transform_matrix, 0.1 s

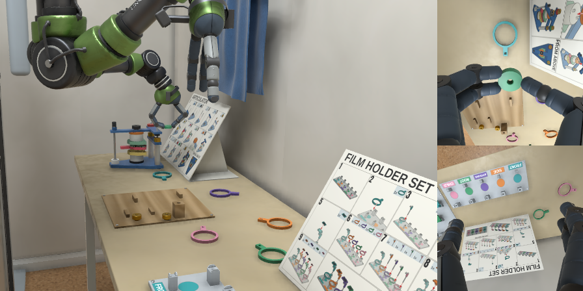R 301 -470 401, 0 1 -100, 14 99 1, 126, tips 0 -75 146, 12 74 147, -12 74 147. L 447 348 177, 0 -1 -100, 98 -19 0, 23, tips 0 22 129, 12 -18 131, -12 -18 131. Base. Camera 36 -1241 481, 35 91 -22, 94 -35 3
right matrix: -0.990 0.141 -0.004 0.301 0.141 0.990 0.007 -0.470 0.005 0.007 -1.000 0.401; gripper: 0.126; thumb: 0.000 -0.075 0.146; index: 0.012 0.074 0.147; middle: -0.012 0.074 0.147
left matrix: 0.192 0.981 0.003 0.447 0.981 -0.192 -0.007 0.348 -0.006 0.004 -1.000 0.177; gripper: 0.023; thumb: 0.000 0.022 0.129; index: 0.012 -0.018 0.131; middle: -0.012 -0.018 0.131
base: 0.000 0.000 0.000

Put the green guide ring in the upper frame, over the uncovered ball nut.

right matrix: -0.990 0.141 -0.005 0.301 0.141 0.990 0.006 -0.470 0.006 0.005 -1.000 0.401
left matrix: 0.102 0.995 0.003 0.446 0.995 -0.102 0.004 0.415 0.004 0.003 -1.000 0.177; gripper: 0.008; thumb: 0.000 0.018 0.127; index: 0.012 -0.015 0.129; middle: -0.012 -0.016 0.130
